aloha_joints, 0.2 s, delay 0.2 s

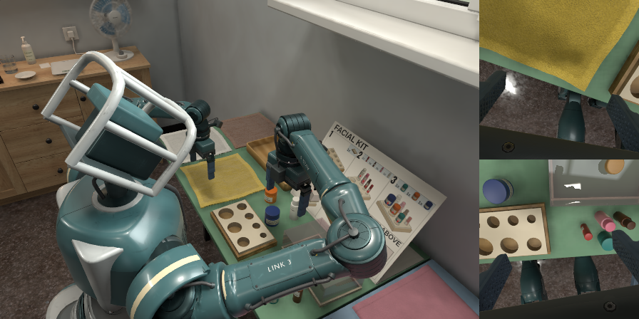R joints 116 31 -91 102 -65 98 -108, 406 -95 231, 0 0 -100, 0 -100 0, 110. L joints 98 67 -85 125 99 -98 58, 360 265 126, 0 0 -100, 0 -100 0, 110. Torso joints 253. Base. Camera -68 -556 823, 47 66 -59, 82 -58 1
[1.709, 1.172, -1.488, 2.174, 1.736, -1.712, 1.016, 1.00, 2.033, 0.540, -1.589, 1.773, -1.136, 1.704, -1.883, 1.00, 0.253, 0.000, 0.000, 0.000]

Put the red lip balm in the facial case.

[1.709, 1.172, -1.488, 2.174, 1.735, -1.712, 1.016, 1.00, 2.031, 0.556, -1.599, 1.801, -1.140, 1.689, -1.823, 0.89, 0.253, 0.000, 0.000, 0.000]
